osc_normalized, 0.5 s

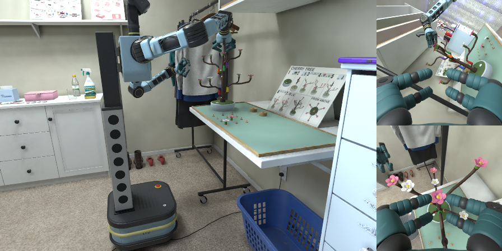R 556 -85 1187, 30 64 -71, 91 -41 1, 21, tips 19 -19 109, 19 18 109, -19 19 109, -19 -19 109. L 422 200 1091, 42 -89 18, -32 -33 -89, 20, tips 19 18 109, 19 -18 109, -19 -19 109, -19 19 109. Base. Camera -69 -1425 1168, 27 92 -29, 96 -29 -3

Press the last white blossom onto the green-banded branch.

[-0.181, -0.644, -0.072, 0.008, -0.011, -0.079, 0.63, 0.000, 0.000, 0.000, 0.000, 0.000, 0.000, 0.000, 0.000, 0.000, 0.000, 0.000, 0.000, -0.001, -0.003, 0.001, 0.000, 0.000, 0.000, 0.63, 0.000, 0.000, 0.000, 0.000, 0.000, 0.000, 0.000, 0.000, 0.000, 0.000, 0.000, 0.000, 0.000, 0.000, 0.000]
